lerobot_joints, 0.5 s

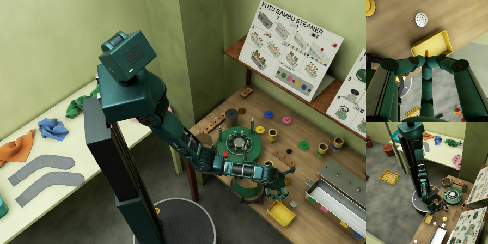R joints 26 23 66 30 -76 78, 539 -196 114, 19 -30 -94, -43 -88 19, 3, tips 0 -12 150, 7 4 149, -8 5 149. Torso joints 845. Base. Camera 111 -838 1648, 5 61 -79, 97 -22 -11
{"j1.pos": 26.3, "j2.pos": 23.4, "j3.pos": 66.1, "j4.pos": 30.4, "j5.pos": -76.4, "j6.pos": 78.2, "grip.pos": 2, "thumb_x.pos": 0.0, "thumb_y.pos": -12.2, "thumb_z.pos": 150.2, "index_x.pos": 7.4, "index_y.pos": 4.3, "index_z.pos": 149.2, "middle_x.pos": -7.8, "middle_y.pos": 4.5, "middle_z.pos": 149.3, "t1.pos": 845.0, "forward.pos": 0.0, "left.pos": 0.0, "turn_left.pos": 0.0}

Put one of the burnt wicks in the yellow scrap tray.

{"j1.pos": 32.1, "j2.pos": 24.1, "j3.pos": 58.8, "j4.pos": 32.0, "j5.pos": -67.1, "j6.pos": 71.5, "grip.pos": 0, "thumb_x.pos": 0.0, "thumb_y.pos": -2.5, "thumb_z.pos": 145.3, "index_x.pos": -4.1, "index_y.pos": -2.5, "index_z.pos": 142.1, "middle_x.pos": 3.9, "middle_y.pos": -2.3, "middle_z.pos": 142.1, "t1.pos": 845.0, "forward.pos": 0.0, "left.pos": 0.0, "turn_left.pos": 0.0}
